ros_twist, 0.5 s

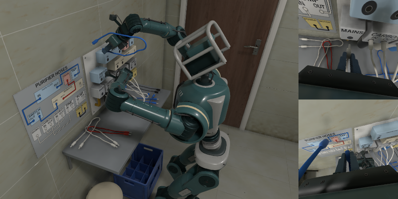R 490 97 1370, 73 -4 -68, -3 -100 2, 13. L 552 -2 1042, 56 -8 -83, -14 -99 0, 13. Base. Camera -62 955 1763, 30 -78 -56, -93 -37 1

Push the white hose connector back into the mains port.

right_twist: {linear: {x: 0.000, y: 0.000, z: 0.000}, angular: {x: 0.00, y: 0.00, z: 0.00}}
right_gripper: {position: 0.000}
left_twist: {linear: {x: 0.009, y: -0.002, z: 0.002}, angular: {x: -0.02, y: 0.00, z: 0.07}}
left_gripper: {position: 0.000}
cmd_vel: {linear: {x: 0.000, y: 0.000}, angular: {z: 0.000}}
